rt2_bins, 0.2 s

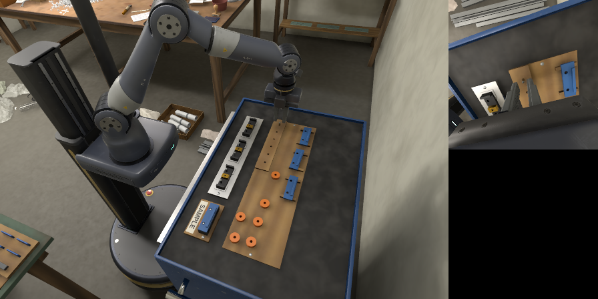R 549 244 41, 0 0 -100, 100 1 0, 18. Base. Camera 679 -470 678, -30 60 -74, 92 38 -7

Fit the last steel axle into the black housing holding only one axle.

0 128 128 119 128 128 128 212 128 128 128
